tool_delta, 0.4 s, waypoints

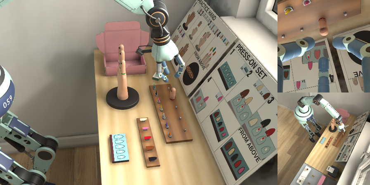R 128 616 880, 26 97 4, 63 -20 75, 33, tips 0 -24 146, 21 12 146, -21 12 146. Camera 747, 1 62 78, 100 -2 0

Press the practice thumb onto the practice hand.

R498502544500499500501t500499500i500500500m500500500
